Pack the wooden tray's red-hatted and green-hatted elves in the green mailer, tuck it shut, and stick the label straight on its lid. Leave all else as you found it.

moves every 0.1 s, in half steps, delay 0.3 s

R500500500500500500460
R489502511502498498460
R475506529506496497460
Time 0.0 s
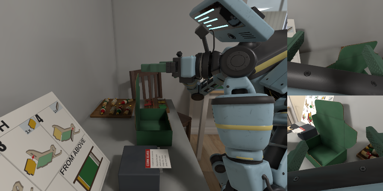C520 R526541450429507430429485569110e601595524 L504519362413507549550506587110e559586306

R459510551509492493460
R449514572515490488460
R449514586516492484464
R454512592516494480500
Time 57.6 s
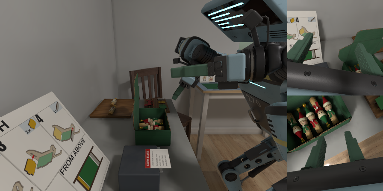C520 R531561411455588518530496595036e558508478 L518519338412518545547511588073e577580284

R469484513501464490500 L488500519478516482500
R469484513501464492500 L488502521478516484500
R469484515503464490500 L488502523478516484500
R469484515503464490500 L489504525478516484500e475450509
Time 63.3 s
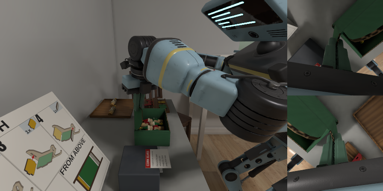C520 R493559431487598484420499559002e557522489 L492560372488598517584501554002e549531310

R505500493500538500500 L507500507500464500500
R505500493500538498500 L505500508500464500500
R505502491500536498500 L505500508500462500500
R503500492500536500500 L505500508500462500500
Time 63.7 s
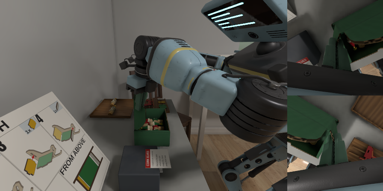C520 R495559429482598488440499580002e558521489 L493560373483598513565501576002e549531310

R503502492500538500500 L503500508500462500500
R505502491500538502500 L505500508500462502500
R507504491498536504500 L507502509500464504500
R511506491499536508500 L509504509503466508500
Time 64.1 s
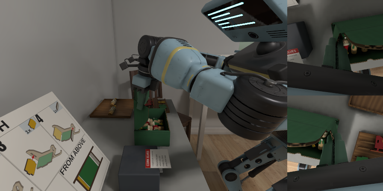C520 R495559428480598493465500594002e558519488 L494560375480598508541501591002e548530311

R513508493497534512500 L513506509503468514500
R517512492498528518500 L517510506502472518500
R521518494499522524500e510494521 L521516506503476524500
R526524495499514530500e513498529 L526520503503486530500
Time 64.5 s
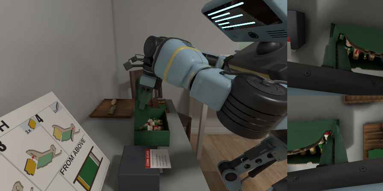C520 R497559426473596499493499600002e558518487 L496560377473596503514501599002e548530312

R528528499499506532500e514506533 L528526501501496532500
R528532499499500532500e511512529 L526528501502500534500
R528534499499500532500e509514523 L526530501499500532500e509516475
R526534499499500530500 L524532499497500532500
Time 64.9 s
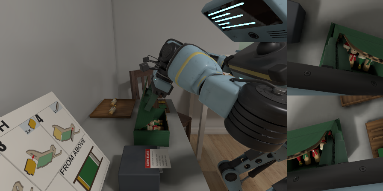C520 R502561425452588503508501600002e560517492 L501562377452588501499498600002e549533307

R524536501501498530500 L522532500497500532500
R522536502501498530500 L520534500497500532500
R522538500499498530500 L518534500497500532500
R520538500501498530500 L516534500497502532500
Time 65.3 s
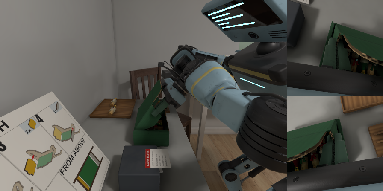C520 R508566425428570504508503600002e562519497 L507567377429570502499497600002e552537300

R518536500501498530500e489534489 L512534501497502530500e499508506
R516530498501498524500 L510528501497502525500e492458515
R514524498502496514500 L506520501496500519500e484416534
R510516499500496504500 L502510500e489432525
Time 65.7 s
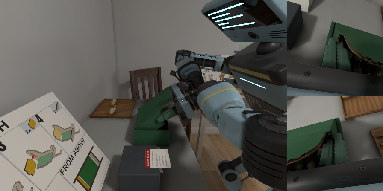C520 R512573425412547505507503600002e561526497 L511574377412548503501496600002e553544299

Le497474510
hold
hold
R504500498499498494540 L496496498498498496528
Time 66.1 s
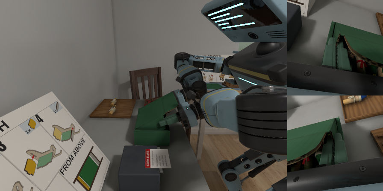C520 R513576425406535504506503600002e559531495 L513577377407536503502497600002e551533303

R504494498501498492540 L496488498
R502492498501498494540
R500494500500498496540 L500496498500500496500
R502490502501498492540 L502494500499500494500
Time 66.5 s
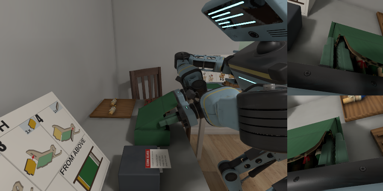C520 R514575425407537504506503600012e559530495 L513576377407538503502497600014e551532303

R506478501502496484540 L502490500497500490500
R518458502503496475528 L504486500497502488500e504476498
R532446503505496469500e520446518 L506482497497502488500
R536452500499490470500e527452529 L514474498497502486500
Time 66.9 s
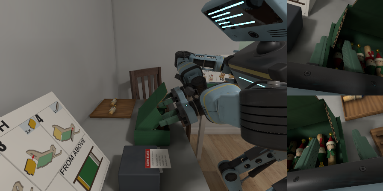C520 R514573425410543503505502600069e560528496 L513574377409541502502498600030e551531302

R528466501489484473500e537470548 L520466500498502484500
R519488508485480473500e540500558 L523468504496504482500
R511496513483480474500e543514564 L523464506496502482500
R506502519481480476500e549516563 L525462511496502484500
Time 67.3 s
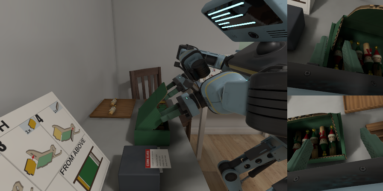C520 R521563425421561498498502600090e565518501 L515569377413550503503500600030e552524301

R505508524479478476500 L528462517496502484500
R501506526478480478500 L525460525497502486500
R497508528478480478500 L524462532497502486500
R491510527478480480500 L520468536497502486500
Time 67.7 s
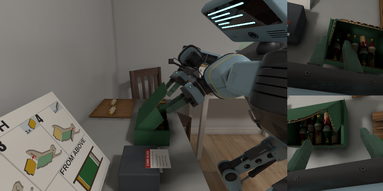C520 R523562428436573477484517597090e574519514 L520562378420560503505502600030e554517301

R487512526476480480500 L517470542497502486500
R482512524476480480500 L511472547498504484500
R476512521474480483500 L507472548498506484500
R468512518472482485500 L503474548498506484500
